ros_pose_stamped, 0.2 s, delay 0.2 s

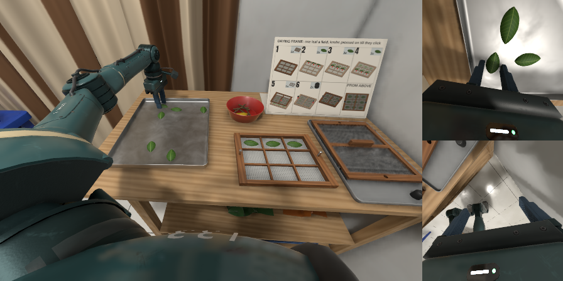R 418 -360 129, 0 0 -100, 0 -100 0, 110. L 527 581 21, 1 1 -100, -95 -31 -1, 34. Base. Head 32 44. Camera 99 43 407, 61 38 -70, 53 -85 0
right_pose: {position: {x: 0.4183, y: -0.3597, z: 0.1293}, orientation: {x: 1.000, y: -0.001, z: 0.000, w: 0.000}}
right_gripper: {position: 0.1100}
left_pose: {position: {x: 0.5267, y: 0.5811, z: 0.0205}, orientation: {x: -0.810, y: 0.586, z: -0.003, w: 0.006}}
left_gripper: {position: 0.0344}
base: {forward: 0.0000, left: 0.0000, turn_left: 0.000}
head: {pan: 0.558, tilt: 0.769}

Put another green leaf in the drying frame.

left_pose: {position: {x: 0.5277, y: 0.5793, z: 0.0139}, orientation: {x: -0.729, y: 0.684, z: -0.004, w: 0.005}}
left_gripper: {position: 0.0402}
base: {forward: 0.0000, left: -0.0001, turn_left: 0.000}
head: {pan: 0.555, tilt: 0.769}
